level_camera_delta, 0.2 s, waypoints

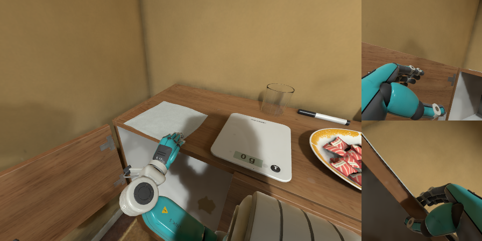R -20 286 316, 34 55 77, 22 -84 50, 23, tips 10 15 82, 14 48 83, 3 49 83, -8 60 80, -19 47 72. L -253 330 87, 44 15 88, 79 41 -46, 51, tips 10 -3 83, 14 -64 84, 3 -64 83, -8 -64 80, -19 -64 70. Head -60 33. Camera 1079, 0 55 84, 100 0 0

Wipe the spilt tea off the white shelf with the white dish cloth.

R499498499500500500483t500502500i500495500m500494500r500500500l500495500 L504489527501496509499t500501500i500501499m500501500r500501500l500501500
